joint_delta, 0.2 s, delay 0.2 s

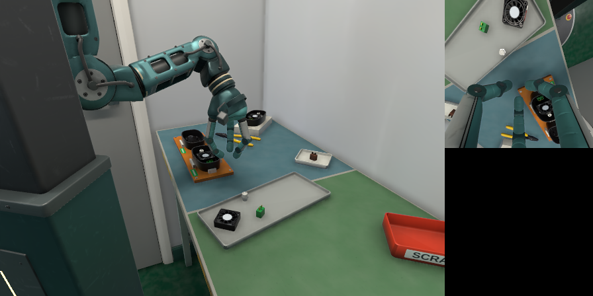R joints 35 -9 110 -39 -92 -107, 252 -206 913, 0 1 -100, 40 92 1, 27, tips 0 -22 152, 19 11 152, -19 11 152. Torso joints 834. Base. Camera -333 -347 1210, 87 24 -43, 24 -97 -4

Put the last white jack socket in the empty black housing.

R663488437529667410501t500500500i500500500m500500500 B500500500
